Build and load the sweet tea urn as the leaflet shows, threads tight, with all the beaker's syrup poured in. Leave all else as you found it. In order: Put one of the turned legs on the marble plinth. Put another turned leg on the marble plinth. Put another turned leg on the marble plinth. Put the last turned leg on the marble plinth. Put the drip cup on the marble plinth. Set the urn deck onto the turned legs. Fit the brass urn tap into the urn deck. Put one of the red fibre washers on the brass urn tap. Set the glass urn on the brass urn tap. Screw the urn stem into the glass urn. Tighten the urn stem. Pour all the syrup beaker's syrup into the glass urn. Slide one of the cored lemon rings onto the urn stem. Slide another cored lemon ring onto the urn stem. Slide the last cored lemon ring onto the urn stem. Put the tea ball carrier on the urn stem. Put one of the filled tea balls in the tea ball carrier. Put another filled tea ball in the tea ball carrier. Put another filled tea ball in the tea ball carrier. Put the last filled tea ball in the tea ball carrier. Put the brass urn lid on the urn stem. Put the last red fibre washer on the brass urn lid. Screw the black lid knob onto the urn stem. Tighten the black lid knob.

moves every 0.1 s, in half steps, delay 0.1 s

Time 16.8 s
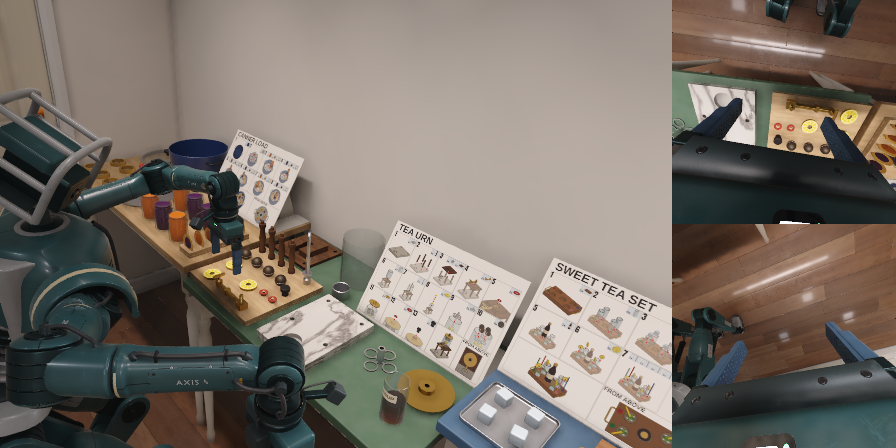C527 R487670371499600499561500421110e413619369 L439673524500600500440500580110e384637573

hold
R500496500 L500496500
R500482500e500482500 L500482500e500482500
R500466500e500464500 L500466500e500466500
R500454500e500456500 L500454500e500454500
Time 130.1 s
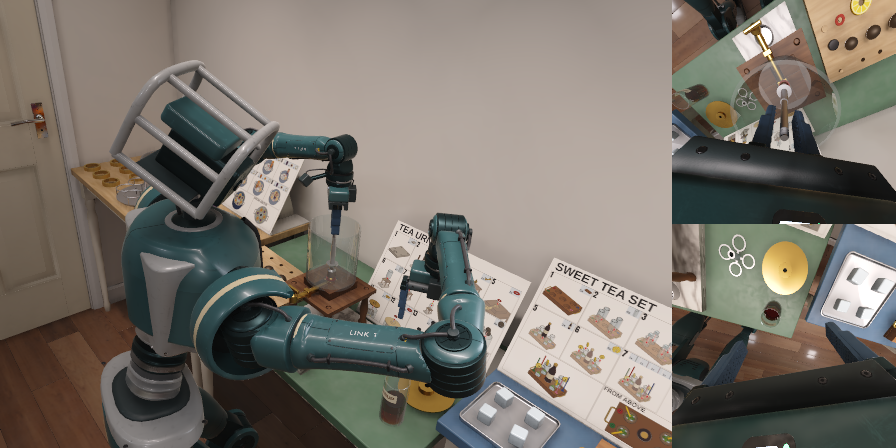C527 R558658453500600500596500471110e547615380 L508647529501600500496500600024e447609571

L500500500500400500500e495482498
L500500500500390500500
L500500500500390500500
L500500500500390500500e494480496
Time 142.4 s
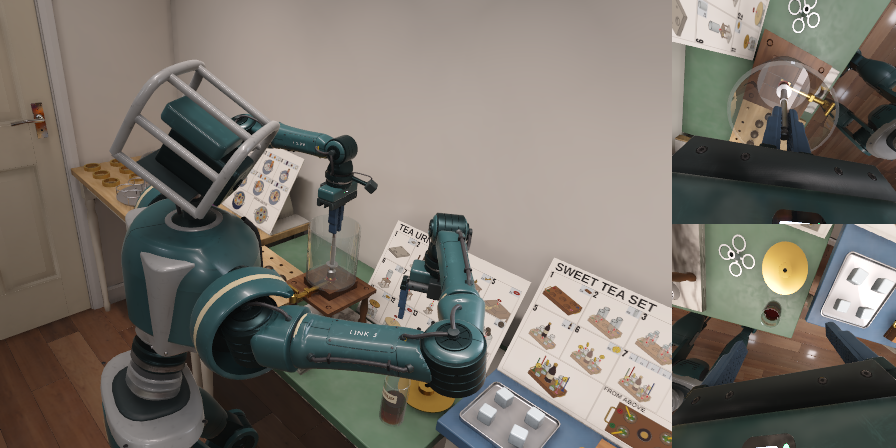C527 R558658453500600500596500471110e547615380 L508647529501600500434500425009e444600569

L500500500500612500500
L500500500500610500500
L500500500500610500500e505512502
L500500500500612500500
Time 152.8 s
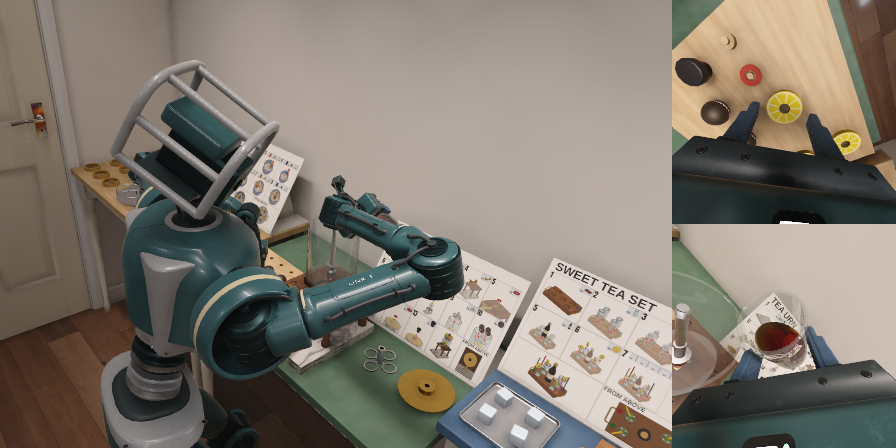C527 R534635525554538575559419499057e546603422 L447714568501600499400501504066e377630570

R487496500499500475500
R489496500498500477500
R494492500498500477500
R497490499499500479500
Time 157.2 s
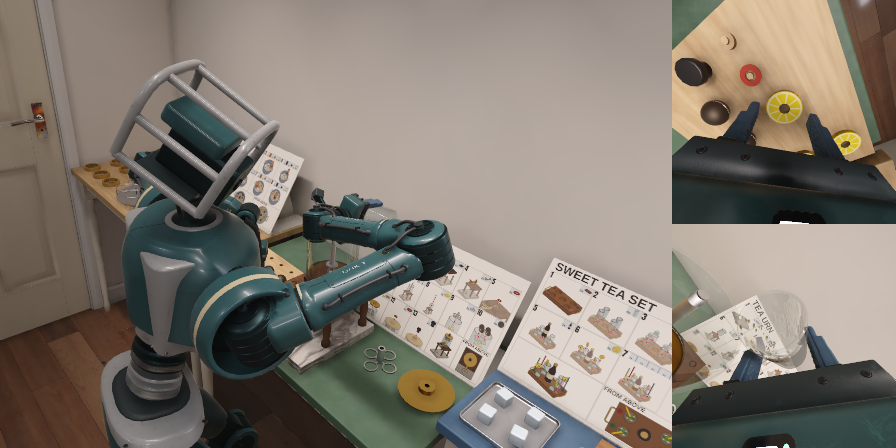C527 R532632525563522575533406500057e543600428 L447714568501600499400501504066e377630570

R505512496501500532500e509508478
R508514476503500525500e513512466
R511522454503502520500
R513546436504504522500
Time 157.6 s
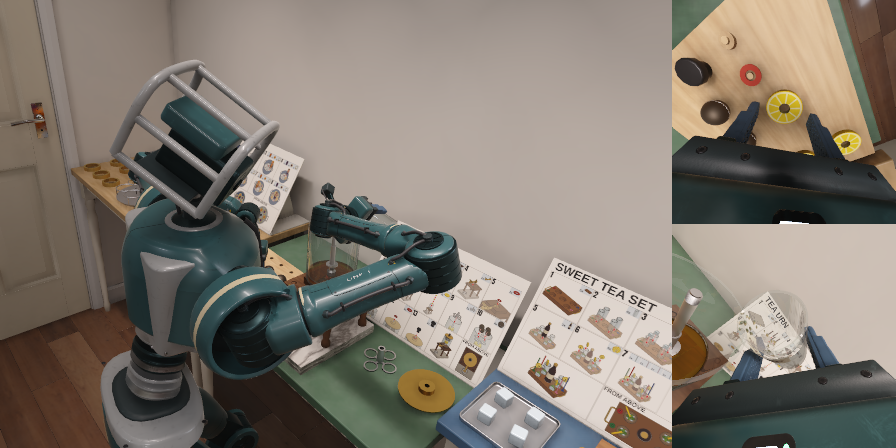C527 R533635521557534575552415498057e545603423 L447714568501600499400501504066e377630570

R516570426504508528500
R517580424505508532500
R518582426505508532500e514556416
R516584426505508532500e505552413
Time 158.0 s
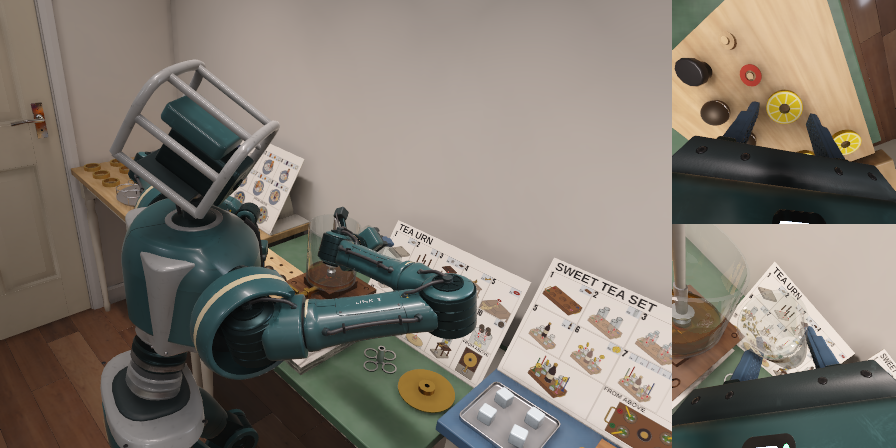C527 R536650506553543573569428493057e550613408 L447714568501600499400501504066e377630570

R514582427505508532500
R515584424503508533500
R515582424505508532500
R513582425506506534500
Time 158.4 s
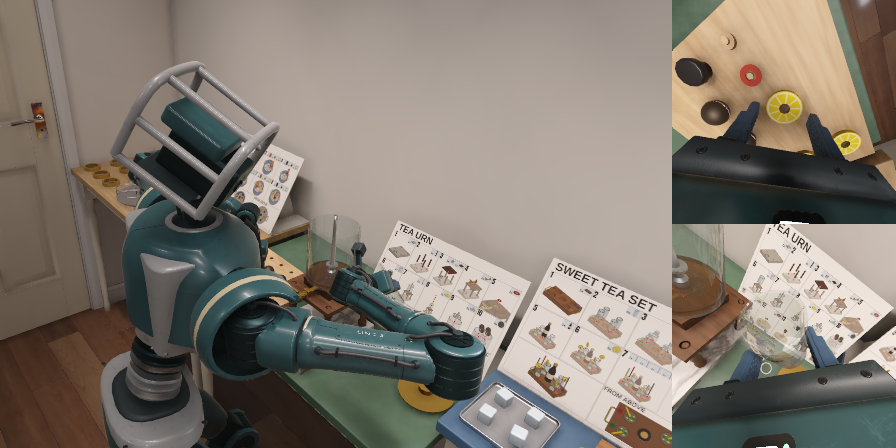C527 R540668490545553572584447486057e550625388 L447714568501600499400501504066e377631570

R513582425506506534500e458528400
R513582425505508532500e453522406
R513582425503508533500e450516416
R515584424503508533500
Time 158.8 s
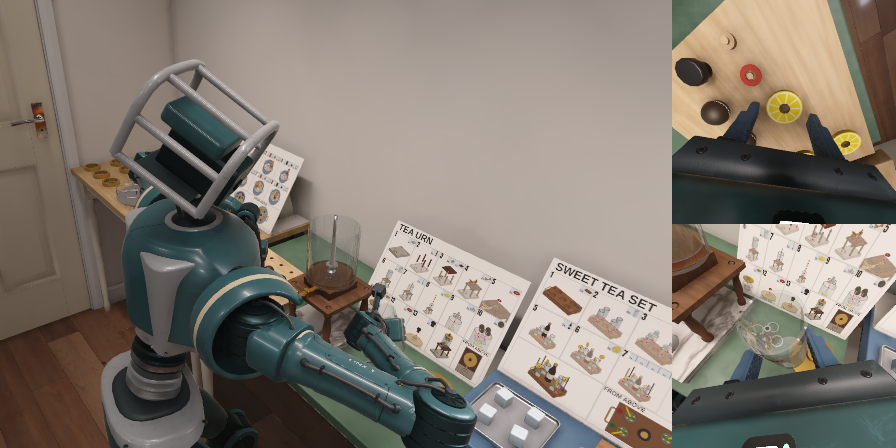C527 R542686474535559572593470479057e542633366 L447714568501600499400501504066e377630570

R516580426505508532500
R512580428505508532500
R512578434505506530500
R508570457502504518500
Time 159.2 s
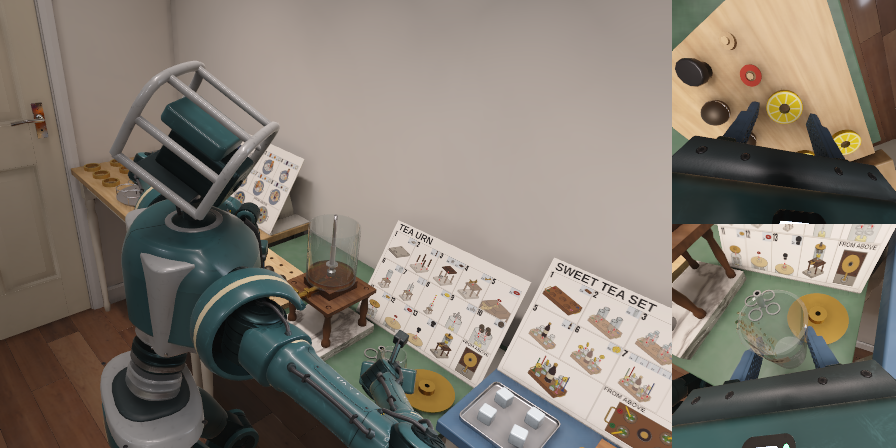C527 R545705456523564573596497472057e529635350 L447714568501600499400501504066e377631570

R504560482
R499538496501500502500
R500516500
hold
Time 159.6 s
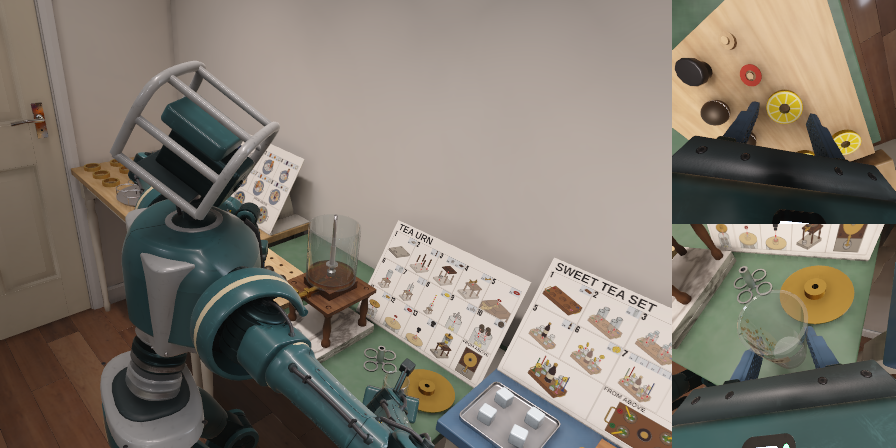C527 R546714454521565573596501472057e529638351 L447714568501600499400501504066e377631570

hold
R500502500500500500523
hold
hold
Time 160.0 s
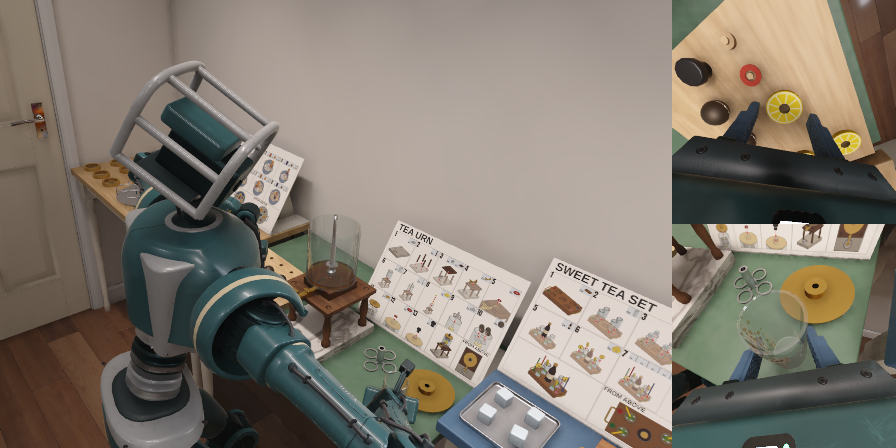C527 R546714454521565573596500472063e529639351 L447714568501600499400501504066e377631570

hold
hold
hold
R499498498 L500502500
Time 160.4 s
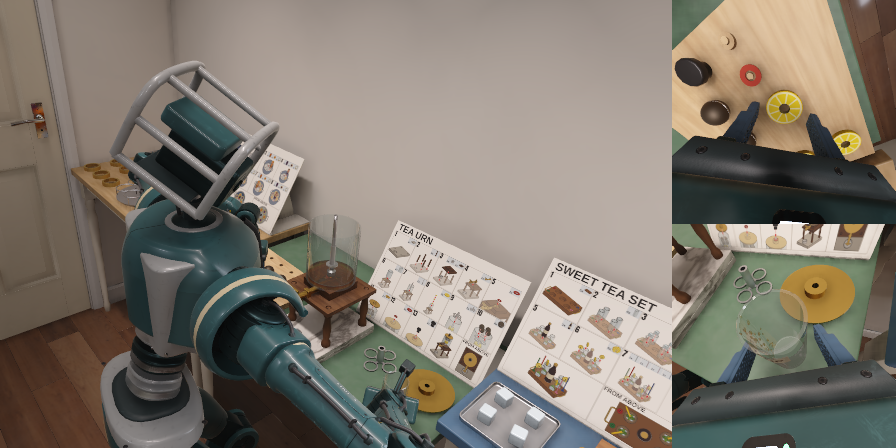C527 R546714454521565573596500472080e529639351 L447714568501600499400501504066e377631570

R498486488 L500512500502498499500
R493472475 L500524500
R490458461 L498526501
R487448454 L499520503
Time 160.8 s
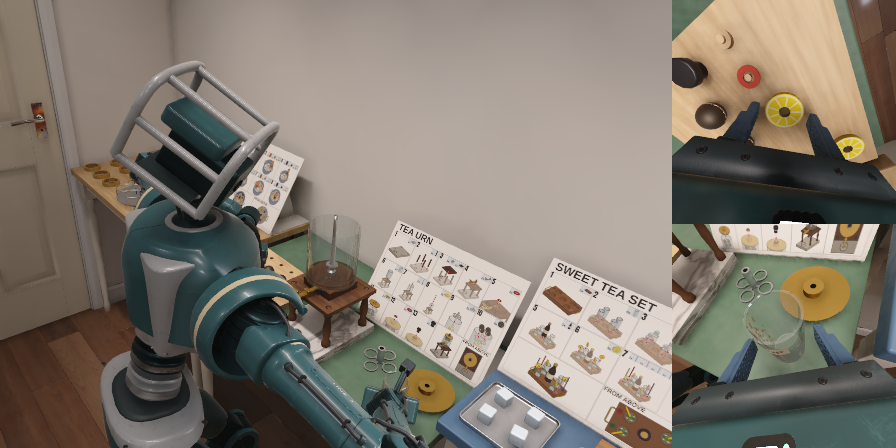C527 R545709449521565573596500472080e524634345 L447718568501600500400501503066e378631571

R488440462 L498514501
R493438488 L500508500
R500440517494502502500
R505448543485510505500
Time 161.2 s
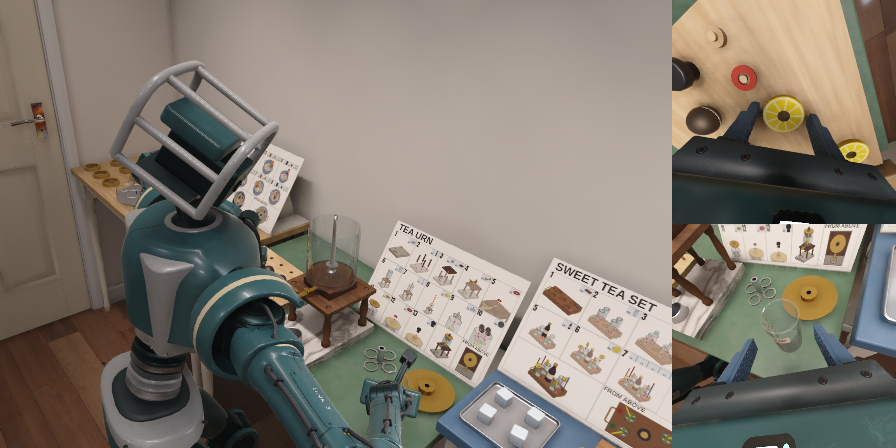C527 R543698445522565573596500471080e515631338 L447720568501600500400501503066e379631571

R507464559477516508500
R509488571474520510500
R508508576474522511500
R507520578475522513500
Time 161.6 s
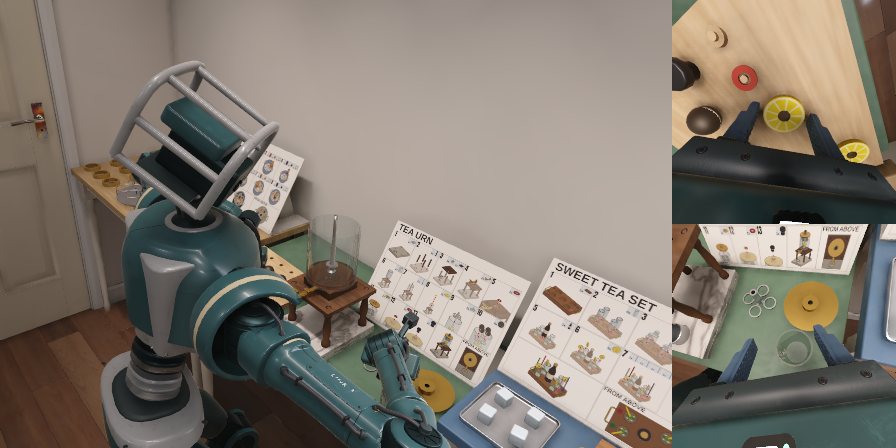C527 R545693460525579556591501458080e536631357 L447720568501600500400501503066e379631571

R506526575473522514500
R504528575473522514500
R504528575474522516500
R503528573476522517500
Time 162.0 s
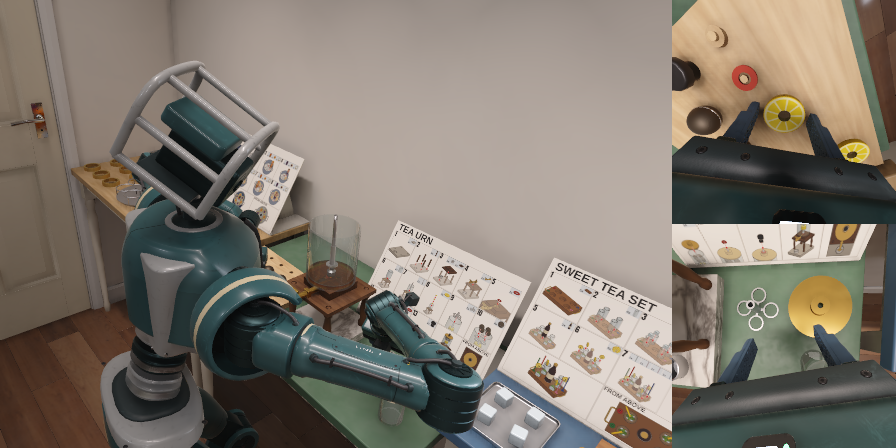C527 R546698474524590537584500445080e548631379 L447720568501600500400501503066e379631571

R501532572476520517500
R501536572477520519500
R500538564479520518500
R500538547485516516500
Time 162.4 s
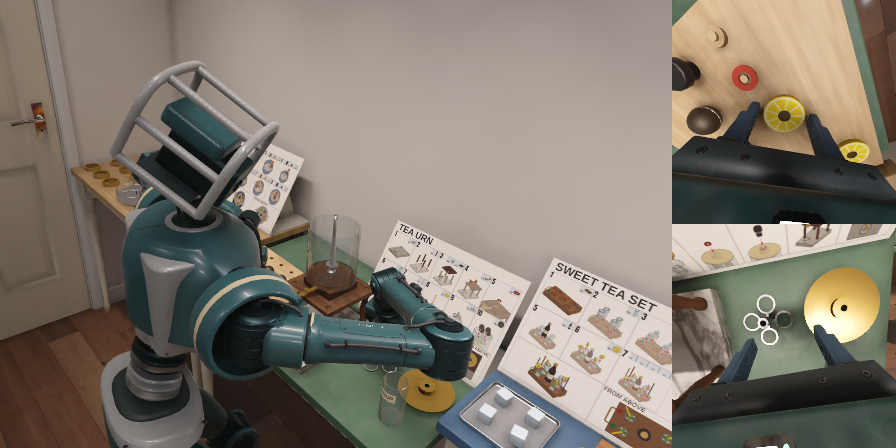C527 R546706491514598515573500431080e551635411 L447720568501600500400501503066e379631571

R499532528490512512500
R500518511
hold
hold
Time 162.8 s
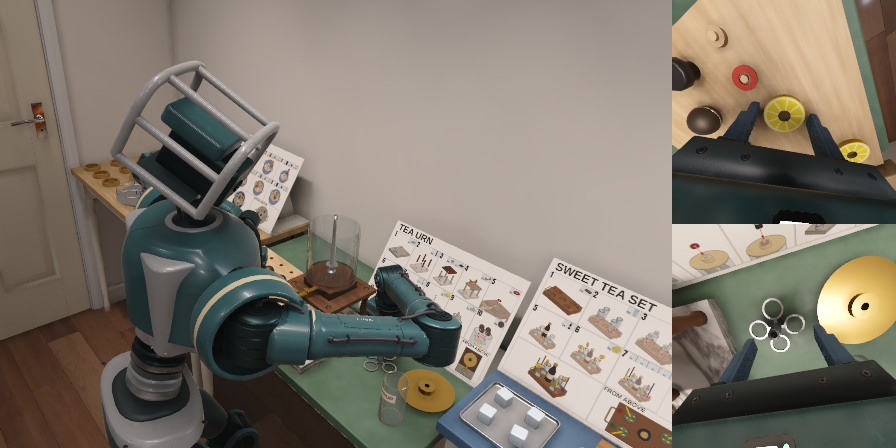C527 R546710495510599509569500427080e550637418 L447720568501600500400501503066e379631571

hold
L500500500501500502497
hold
L500500500500500500496
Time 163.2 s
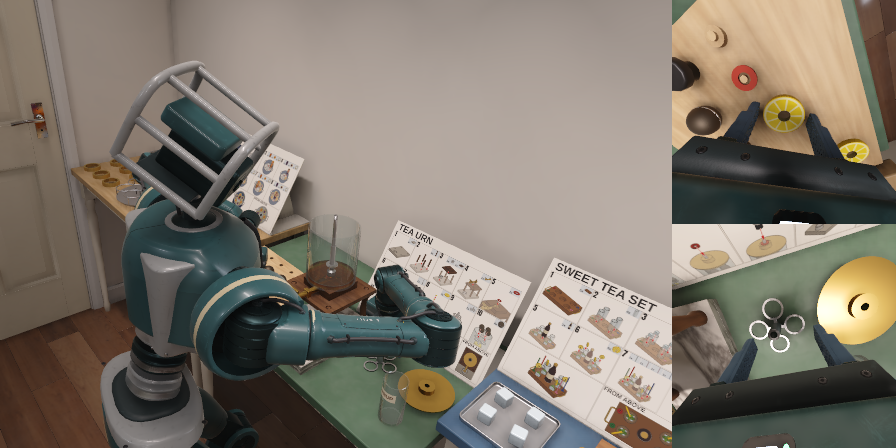C527 R546710494510599510569500427080e550637417 L447720568500600500400500503064e379631571

hold
L500500500500500500497
L500500500
L500500500500500500497
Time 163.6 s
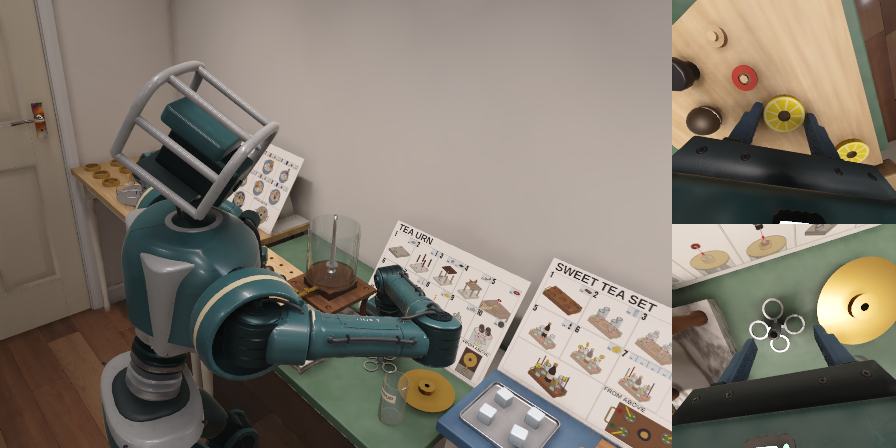C527 R546710494510599510569500427080e550637417 L447720568500600500400500503059e380631571

hold
L500500500500500500497
hold
L500500500500500500497
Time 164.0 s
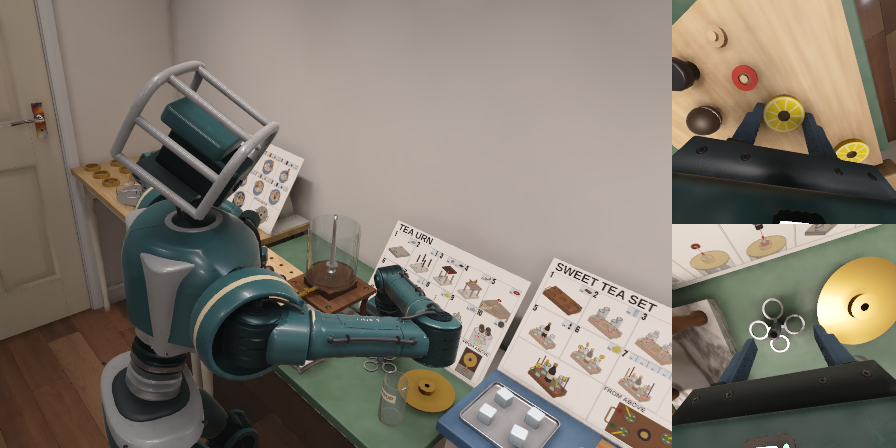C527 R546710494510599510569500427080e550637417 L447720568500600500400500503054e380631571

hold
L500494500
L500482500
L500464500
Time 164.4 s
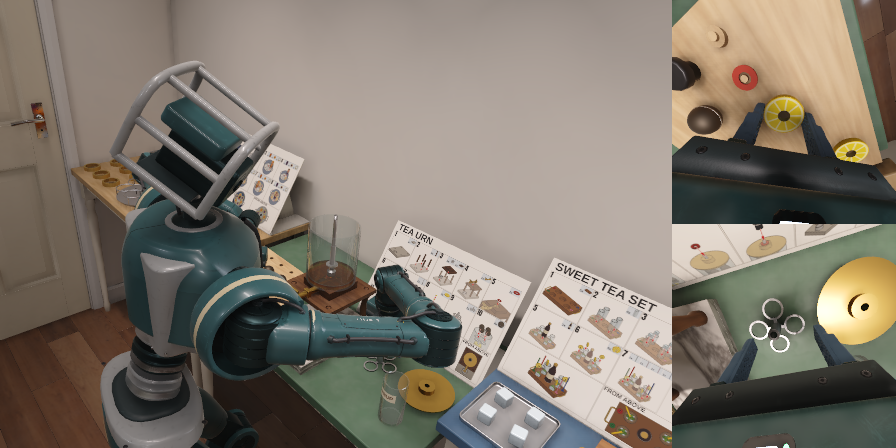C527 R546710494510599510569500427080e550637417 L447719568500600500400500503052e379631571

L500446500
L502428499
L506410498
L507398495500496500500
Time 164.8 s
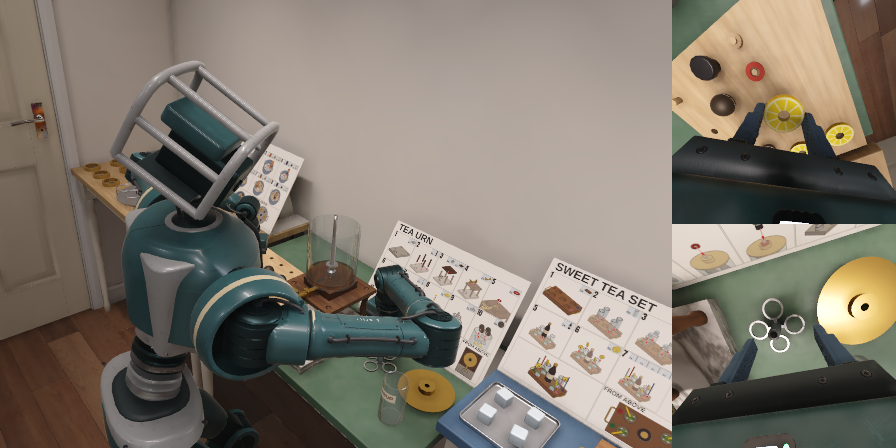C527 R546710494510599510569500427080e550637417 L447703568501600501400501503052e374630568

L508394493500490500500
L512394491500484500500
L517396489498474501500
L524396485498468501500
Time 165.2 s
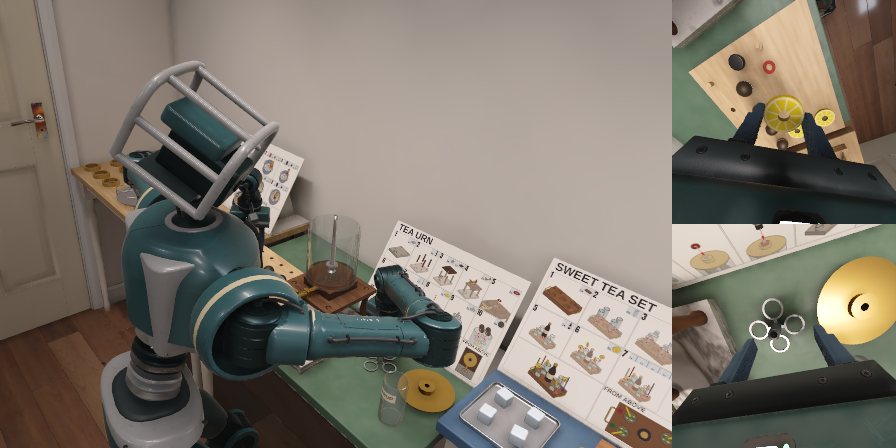C527 R546710494510599510569500427080e550637417 L449683567501600501400501494052e373629567

L534398481499464503500
L542404476501464502500
L554414468500464500500e575466530
L564426460500464500500e586458531
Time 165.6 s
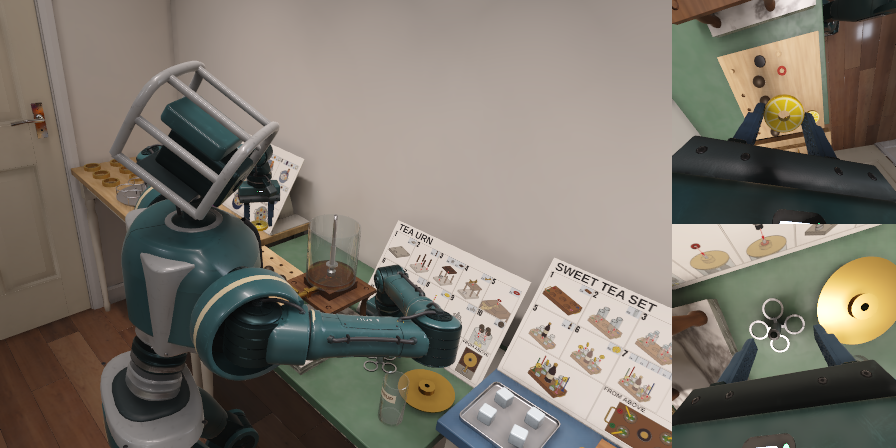C527 R546710494510599510569500427080e550637417 L458660561501600501406501466052e386625574

L575436454500464500500e599452526
L580446450498466501500e602452518
L582448449499466498500
L582448449499464498500
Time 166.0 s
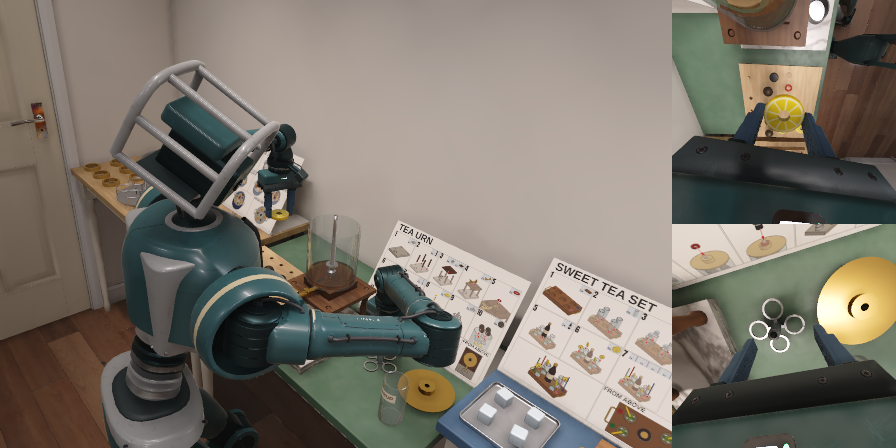C527 R546710494510599510569500427080e550637417 L472649552500600500416500445052e402617578

R500500500 L582450449499464498500
L582450449500466500500
L580450450500466500500
L573454454499468498500e578452468
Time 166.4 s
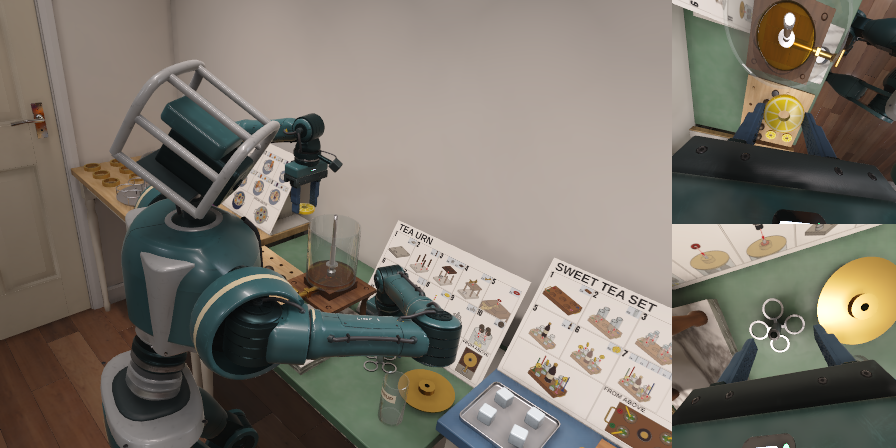C527 R546710495510599510569500427080e550637417 L490638541500600500433500425052e424607577

L559464464499474498500e555456469
L540474475501482497500e535464474
L519488489
L506498498500498500500
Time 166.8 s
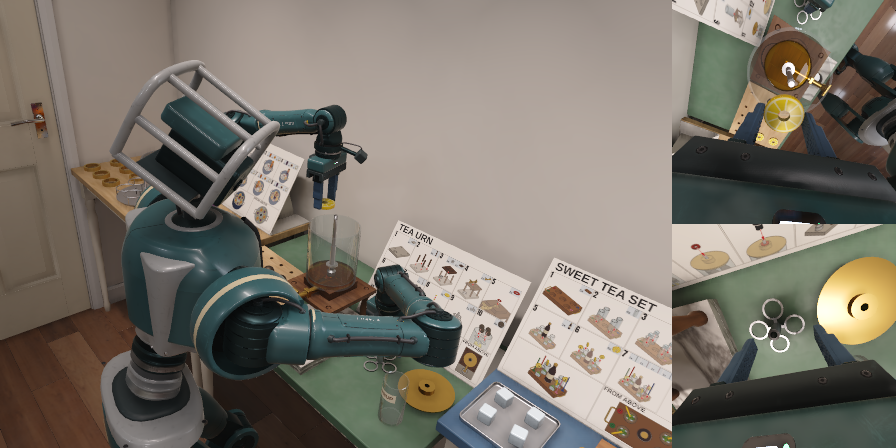C527 R546710494510599510569500427080e550637417 L501630534501600501447501415052e438597570

hold
hold
L513502489499500498500
L525504482
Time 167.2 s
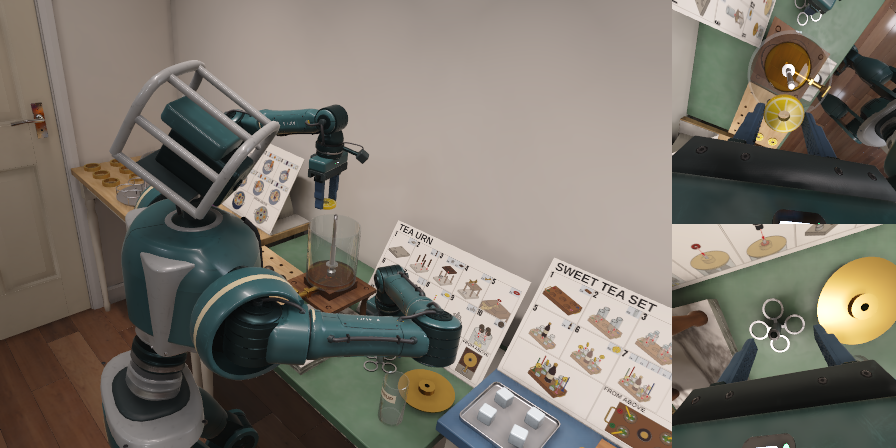C527 R546710495510599510569500427080e550637417 L501631534501600500447501415052e438597570

L529506479
L525508482
L519506487
L512506491
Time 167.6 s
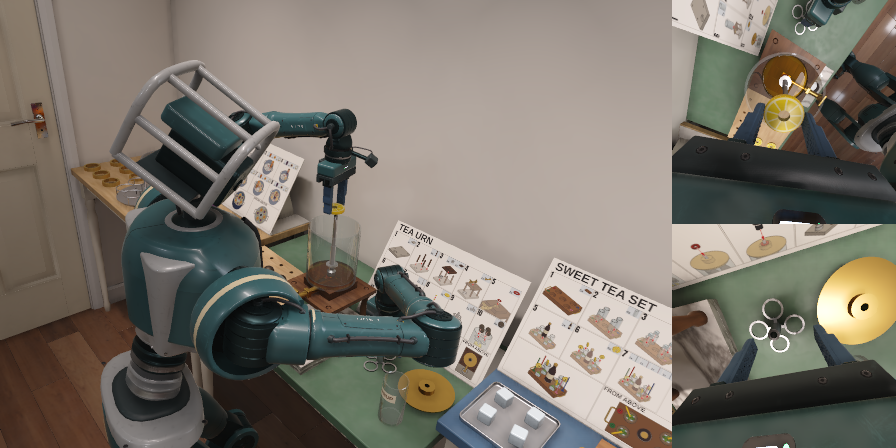C527 R546710494510599510569500427080e550637417 L507632530501600500447501415052e444596568

L505512496
L502522499
L500534500
L500542500
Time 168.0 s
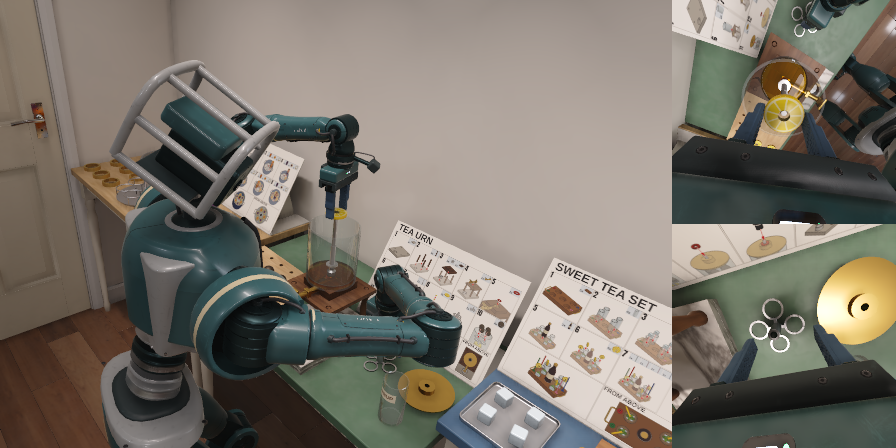C527 R546710494510599510569500427080e550637417 L508635529501600500447501415052e445597567

L498546501
L500546500
L500546500
L500546500e499512504
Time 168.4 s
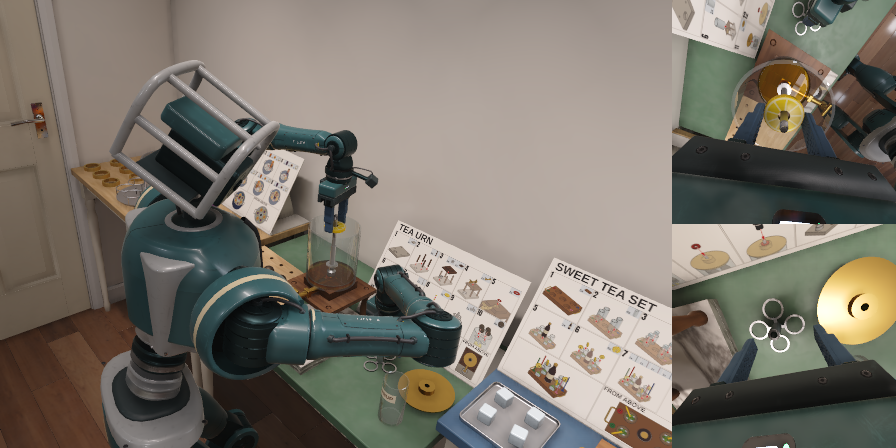C527 R546710495510599510569500427080e550637417 L508645529501600500447501415052e445602569

L498548501
L500546500
L500530500
hold
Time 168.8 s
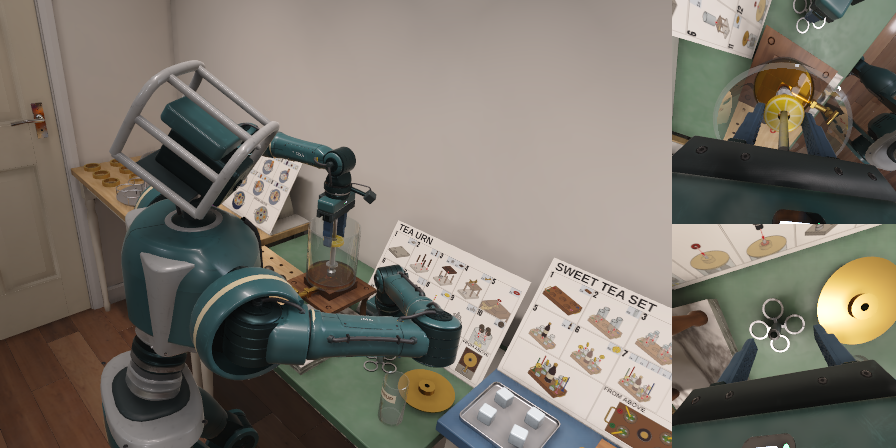C527 R546710495510599510569500427080e550637417 L508656529501600500447501415052e445606571

hold
hold
L500500500500500500516
hold
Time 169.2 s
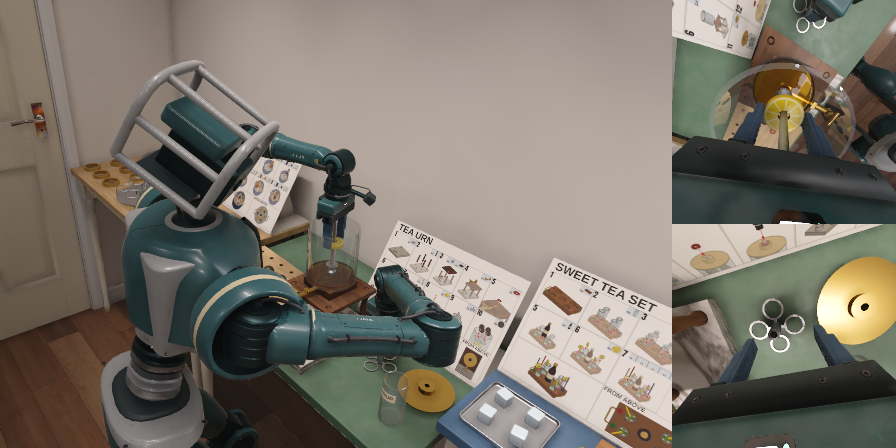C527 R546710494510599510569500427080e550637417 L508656529501600500447501415052e445606571

hold
hold
hold
hold
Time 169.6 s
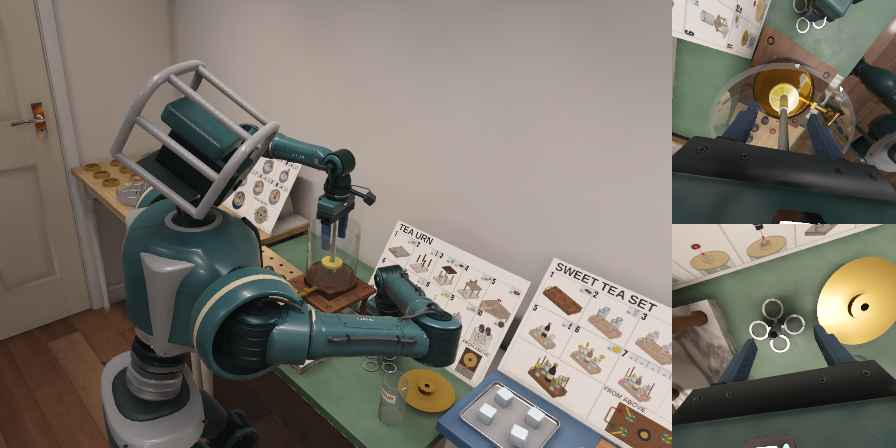C527 R546710494510599510569500427080e550637417 L508656529501600500447501415068e445606571

L500488500
L500468500
L500444500
L500424500
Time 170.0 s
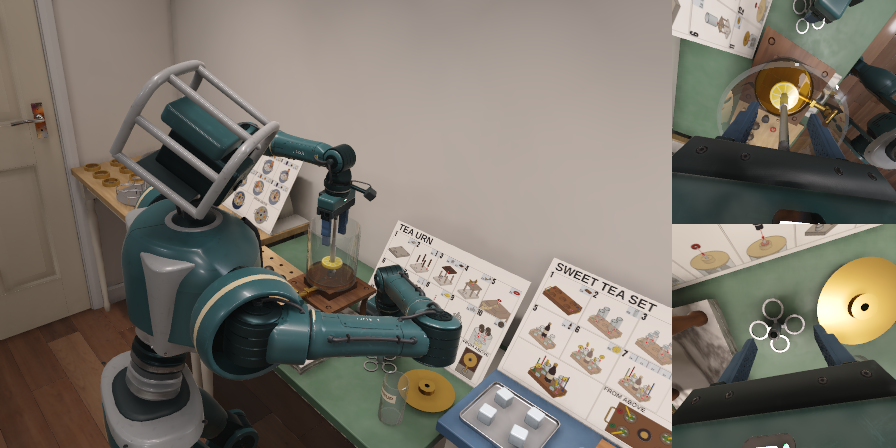C527 R546710495510599510569500427080e550637417 L508651529501600500447501415068e445605570

L494414506
L482412515501498502500
L465440532501494502500
L446488549500488500500e434500524
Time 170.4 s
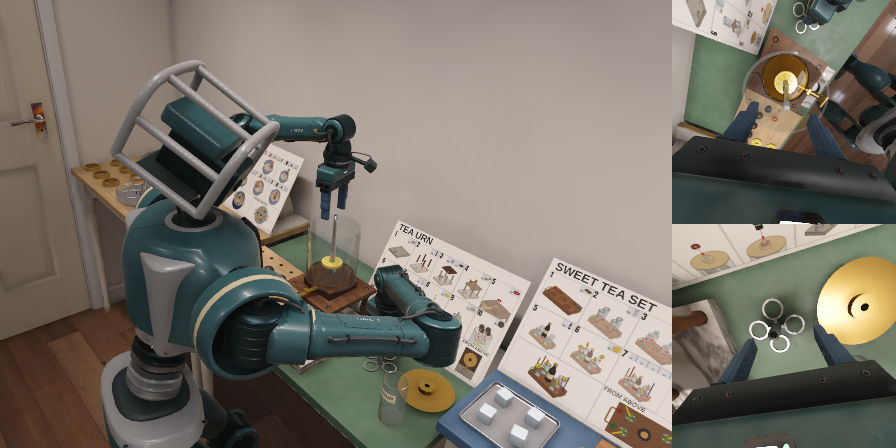C527 R546710494510599510569500427080e550637417 L505633531501600500448501414068e443598568

L432532559500484500500e417526536
L432554559500482500500e417542536
L435564555500482500500e419546529
L437566555501482502500e421546522
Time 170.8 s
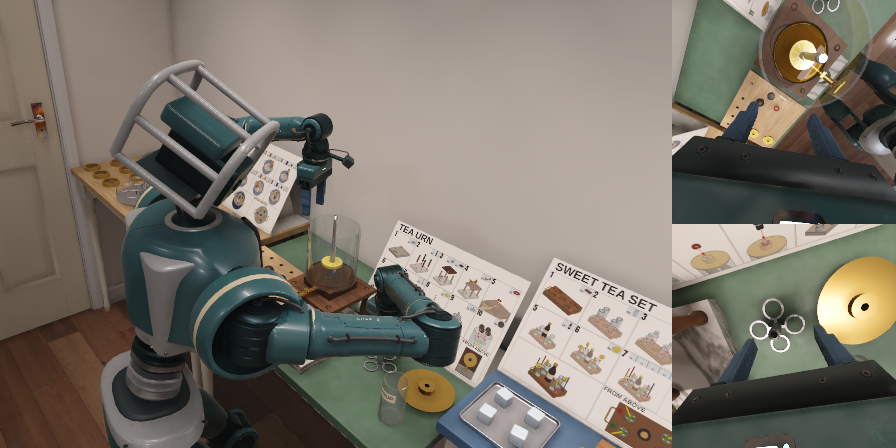C527 R546710495510599510569500427080e550637417 L490642545501600500460501408068e423605576

L437566555501482502500e419548517
L439566554500482500500e416546509
L439566554500482500500
L437566555498482501500
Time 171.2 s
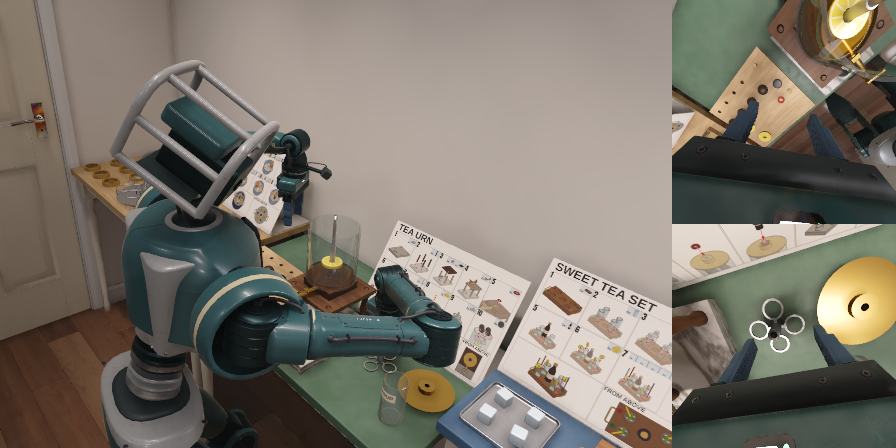C527 R546710494510599510569500427080e550637417 L478655555501600500472501404068e410613578

L437566555500482500500
L437566555501482502500
L438564552501482502500
L437566555500482500500
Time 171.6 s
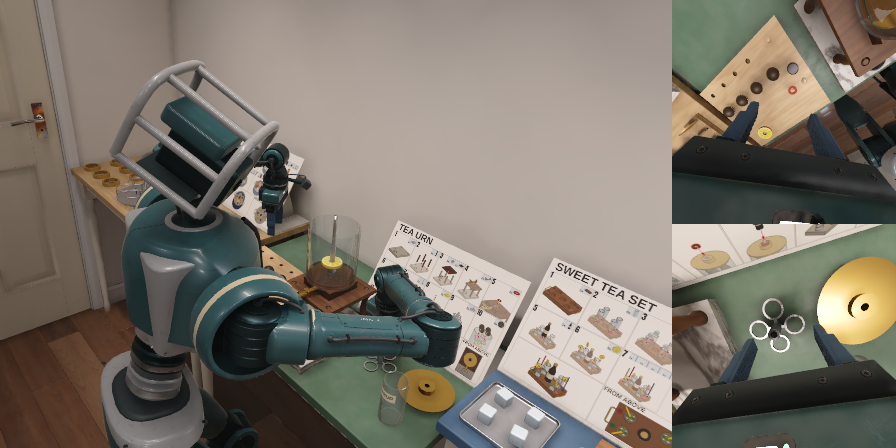C527 R546710494510599510569500427080e550637417 L463671568500600500487500401068e388624575

L437566555500482500500
L437564555500482500500
L439564554500482500500
L439566554500482500500
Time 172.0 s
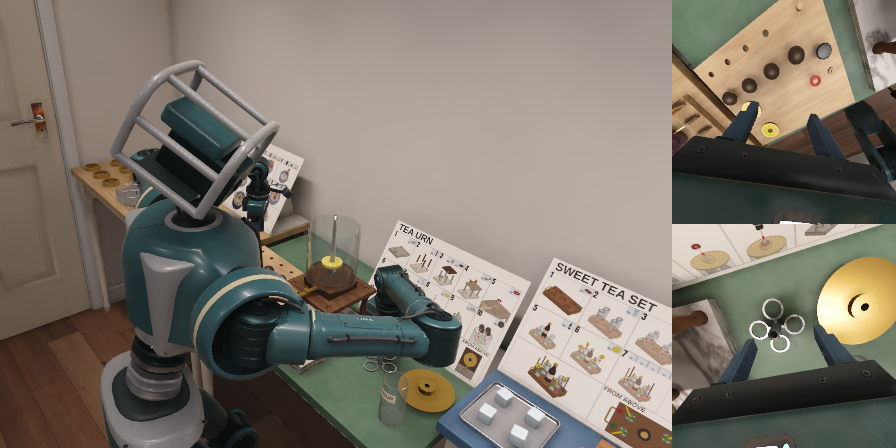C527 R546710494510599510569500427080e550637417 L451683579501600500498500400068e378629570

L438568552501482502500
L440568552503482501500e467514474
L445572548502484499500
L452578543500484500500
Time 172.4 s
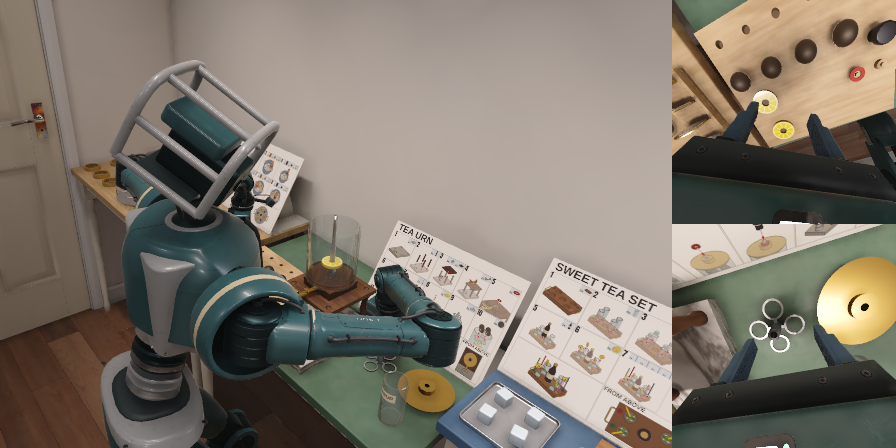C527 R546710494510599510569500427080e550637417 L437700591501600500513500401068e368632564

L461576533500484500500
L477564519502488499500
L490544508502492499500
L497520503500496500500
